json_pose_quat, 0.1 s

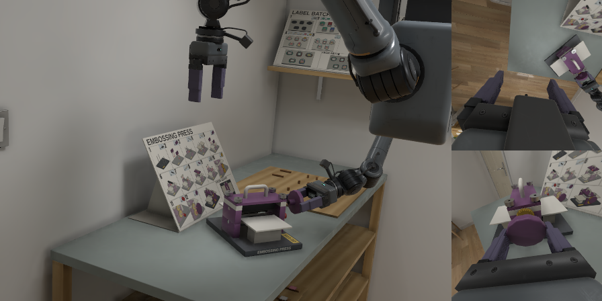R 322 -105 945, 57 78 -26, 81 -59 0, 72. L 432 315 1300, 0 0 -100, 0 -100 0, 94. Base. Camera -181 1391 1459, 44 -87 -23, -88 -47 8
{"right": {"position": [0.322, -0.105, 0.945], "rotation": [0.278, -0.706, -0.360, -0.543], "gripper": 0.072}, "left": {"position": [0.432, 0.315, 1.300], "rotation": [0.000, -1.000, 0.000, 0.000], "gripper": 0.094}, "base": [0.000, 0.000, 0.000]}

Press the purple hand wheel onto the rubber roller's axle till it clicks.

{"right": {"position": [0.323, -0.104, 0.945], "gripper": 0.063}}
